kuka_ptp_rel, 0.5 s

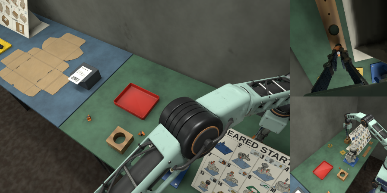R joints 13 61 -18 53 17 69 61, 649 -237 987, -1 0 -100, -100 -1 1, 11. Torso joints 442. Base. Camera 163 -159 1719, 45 42 -79, 58 -81 -10

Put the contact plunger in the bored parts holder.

PTP_REL {A1 -0.10, A2 1.05, A3 0.17, A4 0.01, A5 0.13, A6 -1.06, A7 0.13}
GRIP(7.5)
